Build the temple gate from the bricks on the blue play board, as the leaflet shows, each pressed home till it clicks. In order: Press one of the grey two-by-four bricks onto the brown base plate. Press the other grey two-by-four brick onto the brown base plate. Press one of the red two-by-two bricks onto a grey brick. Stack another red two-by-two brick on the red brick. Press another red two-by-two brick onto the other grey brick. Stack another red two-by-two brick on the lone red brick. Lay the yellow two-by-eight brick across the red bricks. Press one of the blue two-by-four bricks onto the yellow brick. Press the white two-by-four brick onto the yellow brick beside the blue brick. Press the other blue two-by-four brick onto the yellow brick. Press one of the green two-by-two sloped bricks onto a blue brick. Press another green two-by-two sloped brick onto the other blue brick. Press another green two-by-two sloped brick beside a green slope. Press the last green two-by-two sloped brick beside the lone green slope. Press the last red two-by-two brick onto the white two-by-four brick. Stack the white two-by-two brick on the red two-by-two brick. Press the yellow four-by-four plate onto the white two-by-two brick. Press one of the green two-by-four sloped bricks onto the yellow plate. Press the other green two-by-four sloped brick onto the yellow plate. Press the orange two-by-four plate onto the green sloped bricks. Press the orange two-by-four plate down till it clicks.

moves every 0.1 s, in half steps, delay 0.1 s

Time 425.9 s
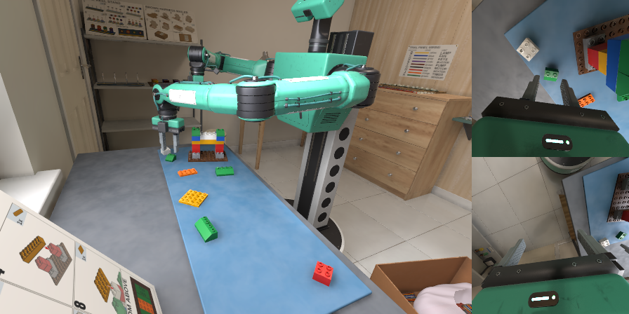C525 R458556530500600500525500403110e477511619 L443591452500600500596500471045e519527397

L504528499
L503514498
L503504498500500500474
L502498499
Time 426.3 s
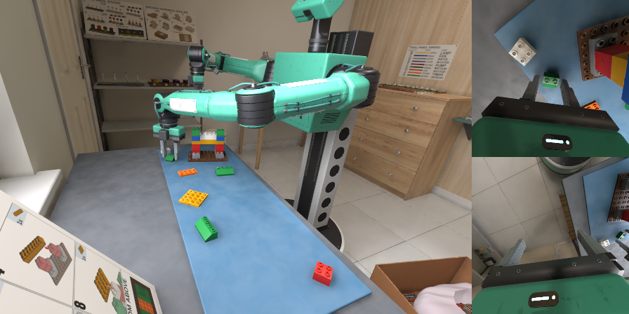C525 R458556530500600500525500403110e477511619 L444597453500600500596500471045e519531398

hold
hold
L504494499e500490500
L503478501
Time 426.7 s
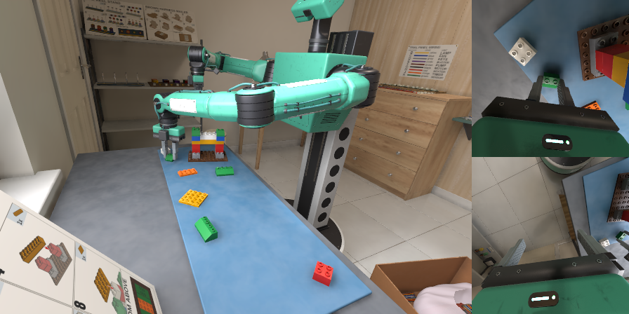C525 R458556530500600500525500403110e477511619 L444597453500600500596500471031e519531398

L502458499
L502430499
L503406501
L506392501500506500500
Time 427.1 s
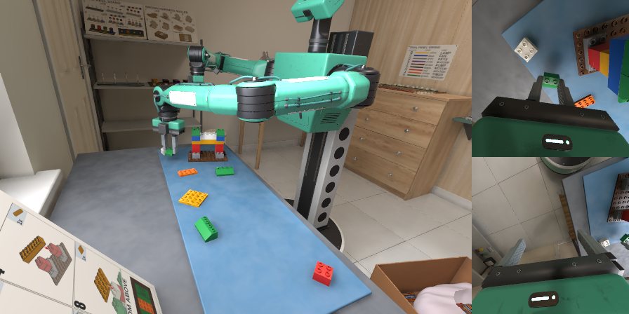C525 R458556530500600500525500403110e477511619 L444588452500600500596500471031e519526397

Re498500497 L512392504500514500500e501444497
L519408507500526500500e504452495
L526430509500540500500e506464494
L532454512502554499500e508478490
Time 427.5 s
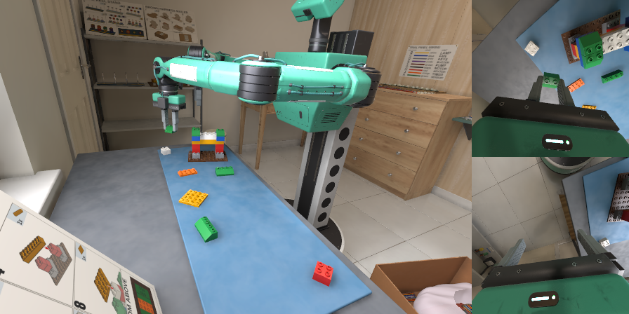C525 R458556530500600500525500403110e477511620 L446566453500600500592500460031e520514395

L540472517501564497500
L545484518500570500500
L548496518500574500500
L547500517500574500500
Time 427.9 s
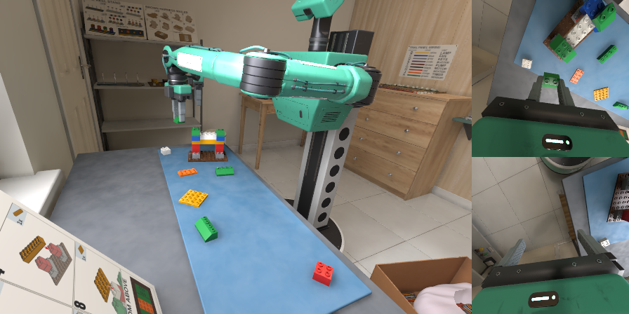C525 R458556530500600500525500403110e477511620 L454559457500600500563500423031e522511392

L547502519501574497500e506502491
L547500519501574497500e506500491
L547498519500576500500e506500491
L548500518500576500500
